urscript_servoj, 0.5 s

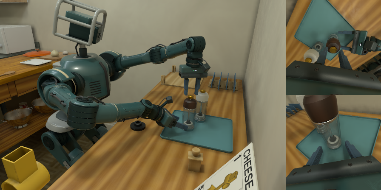R joints 96 33 -110 111 -153 34 76, 536 11 41, 64 58 -50, 67 -74 -1, 73. L joints 106 2 -80 43 93 -109 162, 567 36 190, 0 0 -100, -88 -48 0, 36. Torso joints 258. Base. Camera 702 -816 528, -36 85 -39, 92 39 0
servoj([1.6808, 0.5832, -1.9237, 1.9352, -2.6633, 0.5868, 1.3300]) # right
rq_move(85) # right
servoj([1.8447, 0.0293, -1.3901, 0.7577, 1.6300, -1.8944, 2.8340]) # left
rq_move(171) # left
set_torso([0.258])
set_base([0.000, 0.000, 0.0000])

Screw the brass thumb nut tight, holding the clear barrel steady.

servoj([1.6379, 0.4830, -1.9222, 1.7968, -2.6736, 0.5616, 1.3315]) # right
servoj([1.8313, 0.0526, -1.4337, 0.8030, 1.6598, -1.8558, 2.8517]) # left
